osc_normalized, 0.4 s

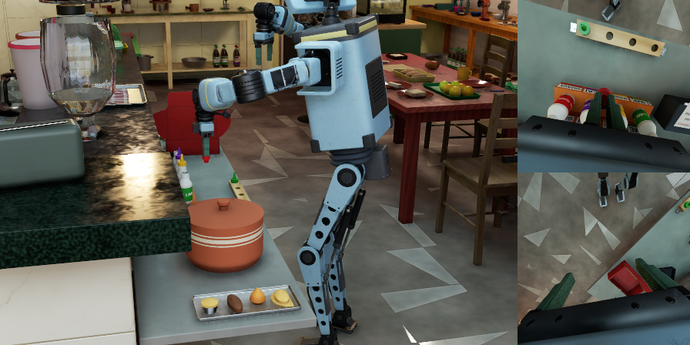R 389 -190 419, 0 1 -100, 0 100 1, 110. L 371 405 176, -1 0 -100, -58 82 1, 10. Base. Camera -724 2491 917, 37 -87 -33, -92 -39 0

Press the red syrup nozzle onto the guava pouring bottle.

[0.000, 0.000, 0.000, 0.000, 0.000, 0.000, -1.00, 0.536, -0.113, 0.240, 0.000, 0.000, 0.000, 1.00, 0.000, 0.000, 0.000]
